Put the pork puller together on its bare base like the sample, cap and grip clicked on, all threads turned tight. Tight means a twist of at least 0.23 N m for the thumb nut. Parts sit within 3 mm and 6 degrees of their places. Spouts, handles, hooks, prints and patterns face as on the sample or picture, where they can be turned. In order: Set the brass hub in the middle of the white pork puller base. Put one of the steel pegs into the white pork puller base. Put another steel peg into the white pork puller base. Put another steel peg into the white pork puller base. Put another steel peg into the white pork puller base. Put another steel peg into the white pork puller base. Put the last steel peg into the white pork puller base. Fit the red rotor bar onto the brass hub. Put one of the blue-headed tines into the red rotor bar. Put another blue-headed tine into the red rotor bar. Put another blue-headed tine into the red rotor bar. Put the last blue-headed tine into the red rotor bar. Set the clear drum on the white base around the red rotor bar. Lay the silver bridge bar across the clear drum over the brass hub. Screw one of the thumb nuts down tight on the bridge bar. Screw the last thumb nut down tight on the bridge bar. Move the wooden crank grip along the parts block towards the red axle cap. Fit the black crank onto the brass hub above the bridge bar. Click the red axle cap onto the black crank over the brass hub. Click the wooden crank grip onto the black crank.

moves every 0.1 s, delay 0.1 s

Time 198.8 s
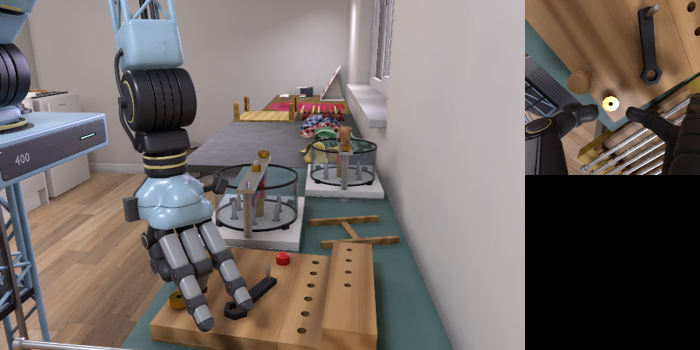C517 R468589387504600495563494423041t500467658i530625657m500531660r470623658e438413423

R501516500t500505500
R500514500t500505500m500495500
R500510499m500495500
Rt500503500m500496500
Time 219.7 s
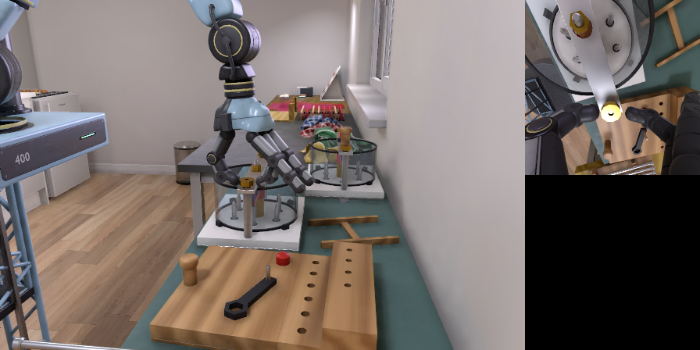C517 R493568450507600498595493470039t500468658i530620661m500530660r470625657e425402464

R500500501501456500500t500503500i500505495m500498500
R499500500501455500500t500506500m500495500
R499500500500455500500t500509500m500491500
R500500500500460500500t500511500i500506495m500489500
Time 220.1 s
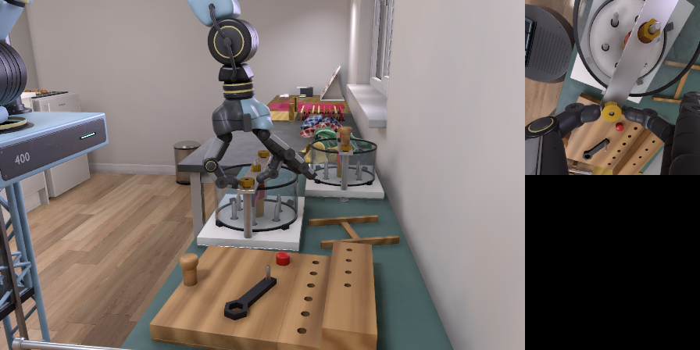C517 R493568450507600502592493538030t500472658i530619662m500526660r470625657e425402452

R500500500501466500500t500500499i500505495m500498499r500499501
R501500500501478500500t500502497i500502499m500494496r500494505
R501500500t500506495i500496504m500487492r500493506
R500500500500499500500t500509495i500492506m500485492r500493506
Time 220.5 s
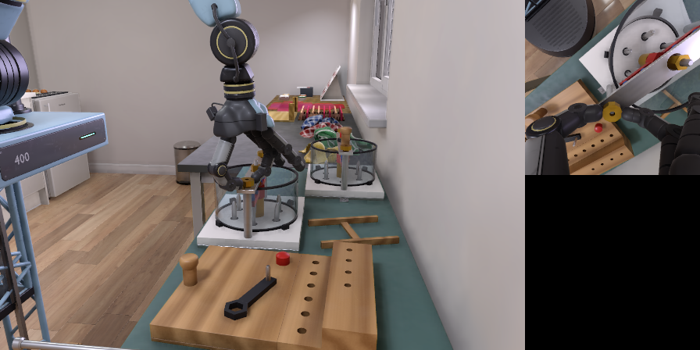C517 R493568450505600505574493567025t500474657i530622660m500522658r470621660e426402446

R500499500t500512496m500484493r500492506
Ri500490507m500484493r500492506
Ri500496503m500483493r500492506
R500499500500504500500i500499501m500483492r500492505
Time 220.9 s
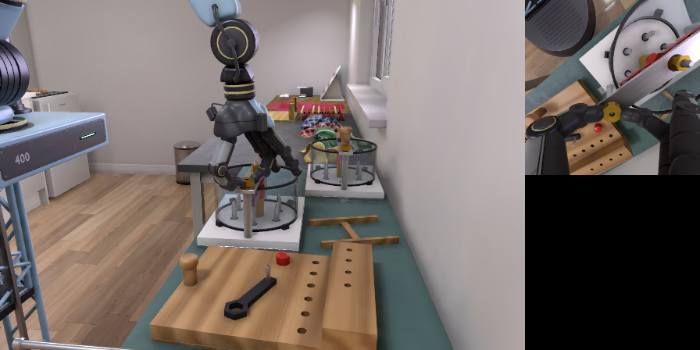C517 R493568450505600505574493566023t500475657i530607671m500521659r470612667e426402446

R501500500500516500500t500511495r500492505
R501500500500528500500i500501499r500492505
R501500500500538500500r500492504
R501500499500544500500
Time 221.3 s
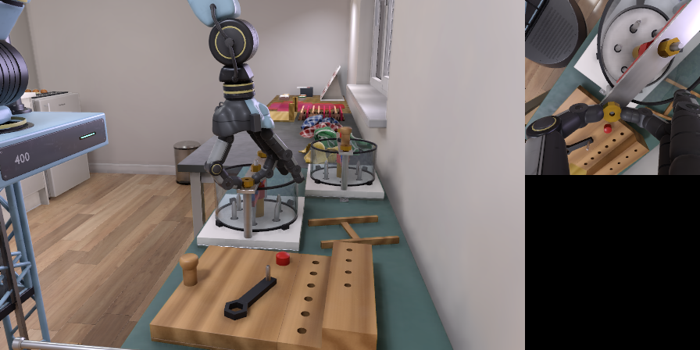C517 R493568450507600503594493534023t500475657i530607671m500521659r470603673e426402452

R501500499500545500500i500497501
R501500499500545500500i500496502r500496502
R501500499500546500500i500495503r500496502e500504532
R501500499500547501500i500494503
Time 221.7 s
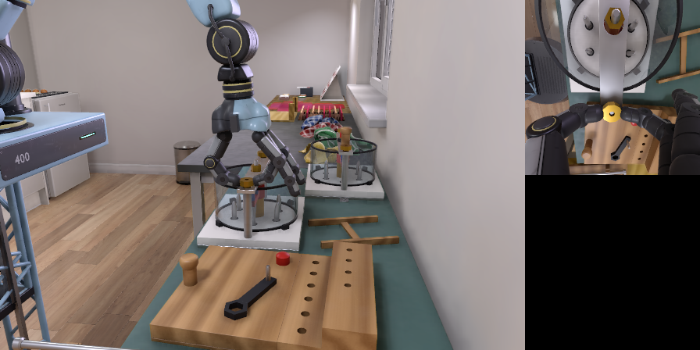C517 R493568450507600499594493467023t500475657i530604672m500521659r470597675e425403463

R501500499499547501500
R501500498499547500500
R501500498499548500500i500496501
R500500498500548500500
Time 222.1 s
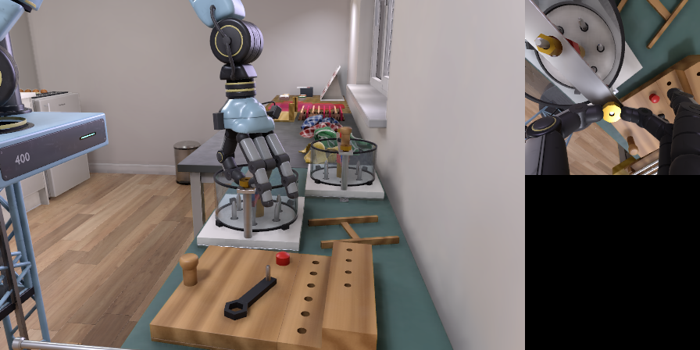C517 R493568450504600494549493413023t500475657i530598675m500521659r470595676e426405477

R500500498500549500500i500496502
R500500497500550501500t500508497i500499501m500488495
R500501497499551501500t500502499i500501500m500496499
R500501497499551500500t500500499m500501500
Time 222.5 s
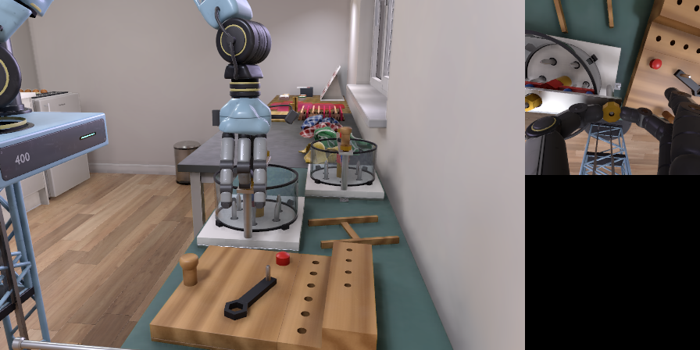C517 R492568450499600494477494403023t500474658i530596676m500521659r470595676e428410489

R499501498500552500500t500500499
R499501498500552501500t500500499m500501500e507519529
R499501498500546501500t500500499m500501500
R499501499500536500500t500498500m500503500
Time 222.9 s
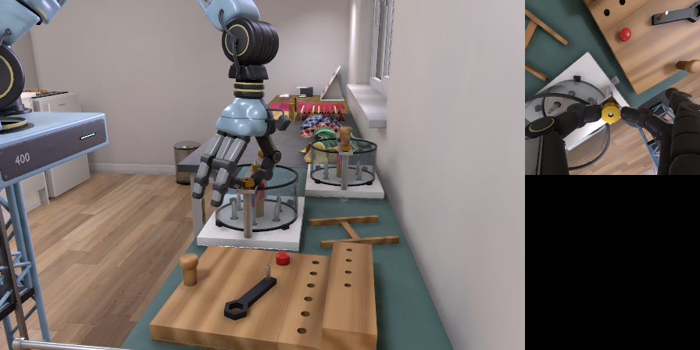C517 R492568450494600497417493445027t500472657i530596676m500522659r470595676e430417501

R500500498500514500500t500494501i500511494m500508500r500511494
R500500498500487500500t500493501i500517490m500507500r500517491
R500500499500466500500i500519488r500517490
R500499500500455500500t500499500i500516489r500516489
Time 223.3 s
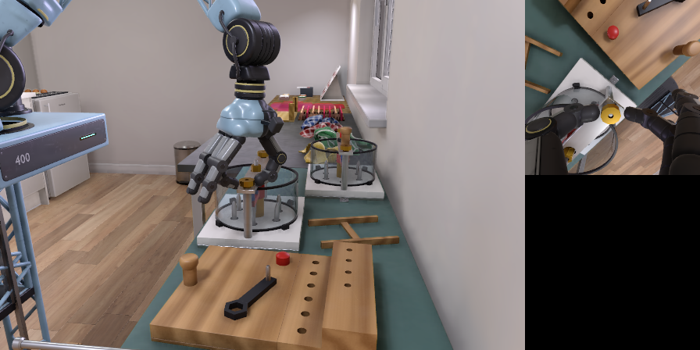C517 R492568449495600496423494436039t500467658i530611668m500529660r470609669e430416499

R500499500500450500500i500512491r500513490
R500499500500449500500t500502500i500509493r500511491
R500499500500449500500r500507494e495486475
R501499500500450500500
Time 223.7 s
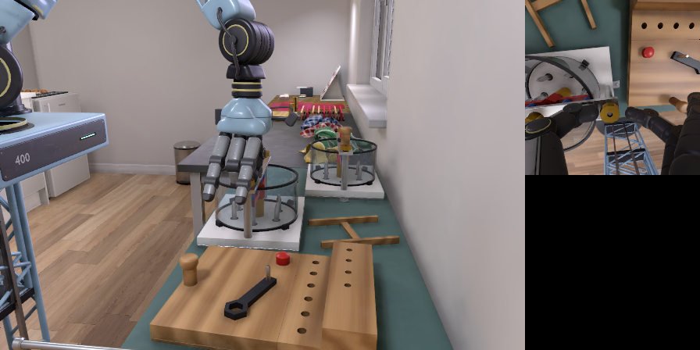C517 R492568449499600493490493401039t500467657i530624658m500530660r470623659e427410487

R501499501500451500500i500501499
R500499501501452500500r500501499
R499499500501453500500
R500500500501454499500
